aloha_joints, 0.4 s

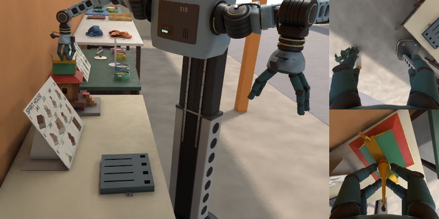R joints 63 115 -100 74 112 -62 108, 152 -716 1044, 0 0 -100, -91 -41 0, 21, tips 19 -19 131, 19 18 131, -19 7 127, -19 -7 127. L joints 56 116 -53 114 -75 89 -87, 303 504 1217, 0 0 -100, 0 -100 0, 112, tips 19 66 131, 19 -66 131, -19 -66 131, -19 66 131. Torso joints 877. Base. Camera 1070 760 1500, -70 -58 -40, -66 75 6
[0.969, 2.024, -0.926, 1.992, -1.304, 1.551, -1.523, 1.00, 0.019, 0.066, 0.131, 0.019, -0.066, 0.131, -0.019, -0.066, 0.131, -0.019, 0.066, 0.131, 1.105, 2.000, -1.739, 1.286, 1.958, -1.074, 1.886, 0.19, 0.019, -0.019, 0.131, 0.019, 0.018, 0.131, -0.019, 0.007, 0.127, -0.019, -0.007, 0.127, 0.877, 0.000, 0.000, 0.000]

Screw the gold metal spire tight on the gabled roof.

[0.969, 2.023, -0.926, 1.990, -1.305, 1.552, -1.523, 1.00, 0.019, 0.066, 0.131, 0.019, -0.066, 0.131, -0.019, -0.066, 0.131, -0.019, 0.066, 0.131, 0.995, 1.953, -1.667, 1.258, 2.011, -1.060, 2.771, 0.00, 0.019, -0.010, 0.128, 0.019, 0.003, 0.125, -0.019, 0.005, 0.126, -0.019, -0.004, 0.126, 0.877, 0.000, 0.000, 0.001]
